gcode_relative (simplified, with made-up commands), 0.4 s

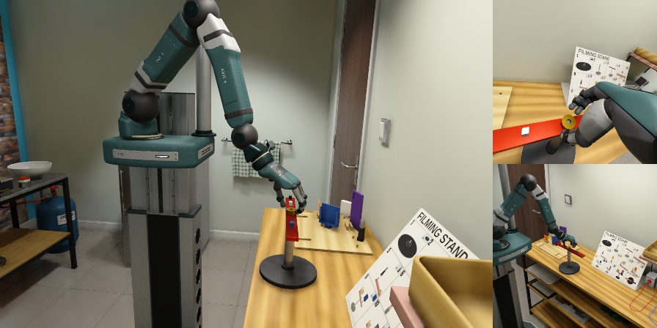R 175 492 212, -25 21 -95, 64 77 0, 41, tips 14 17 124, 24 73 125, 6 73 124. Base. Camera 1005 472 511, -97 -13 -21, -14 99 2

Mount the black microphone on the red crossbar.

G91 G1 X0.0 Y0.0 Z14.2 A0.0 B0.0 C0.0 S46.7
M100 (thumb) 0.5 1.7 0.5
M100 (index) 0.1 -1.6 0.8
M100 (middle) 0.0 -1.0 0.5
